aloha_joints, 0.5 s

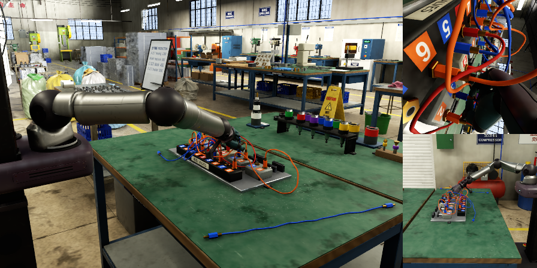R joints 49 85 66 80 -34 8 -116, 752 -26 81, 81 -12 -57, 15 99 -1, 0, tips 18 36 105, 19 58 107, 6 44 69, -10 41 61, -22 40 56. Torso joints 722. Base. Camera -91 -1014 510, 53 80 -27, 84 -55 0
[0.859, 1.490, 1.160, 1.391, -0.600, 0.135, -2.032, 0.00, 0.018, 0.036, 0.105, 0.019, 0.058, 0.107, 0.006, 0.044, 0.069, -0.010, 0.041, 0.061, -0.022, 0.040, 0.056, 0.722, 0.000, 0.000, 0.000]

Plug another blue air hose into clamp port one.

[0.858, 1.487, 1.157, 1.396, -0.600, 0.132, -2.030, 0.13, 0.018, 0.028, 0.107, 0.018, 0.067, 0.107, 0.006, 0.043, 0.074, -0.010, 0.041, 0.064, -0.022, 0.040, 0.059, 0.723, 0.000, 0.000, 0.000]
